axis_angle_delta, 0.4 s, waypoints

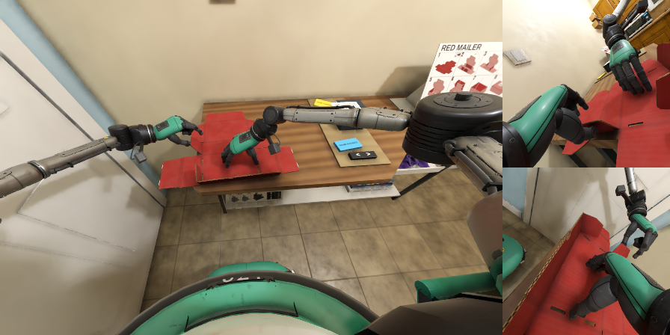R 487 -15 837, 2 0 -100, 1 100 0, 94, tips 15 -8 124, 21 101 125, 4 101 125, -13 102 122, -28 101 104. L 589 151 880, 27 -56 -78, -34 71 -62, 24, tips 15 -19 125, 15 -72 126, 7 -43 74, -10 -40 66, -22 -39 59. Base. Head -6 49. Camera 111 -9 1327, 58 -6 -81, -10 -100 1

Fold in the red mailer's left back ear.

right position: -0.2 0.0 -1.1; rotation: -0.94 0.33 0.10 2.2; gripper: 9.5; thumb: 0.0 0.0 0.0; index: 0.0 0.0 0.0; middle: -0.1 0.9 0.0; little: 0.0 0.0 0.0
left position: 0.3 -3.5 0.3; rotation: 0.72 0.34 -0.61 11.3; gripper: 2.0; thumb: 0.0 -0.3 0.0; index: 0.0 0.1 -0.1; middle: 0.0 0.0 0.0; ring: 0.0 0.0 0.0; little: 0.0 0.0 0.0
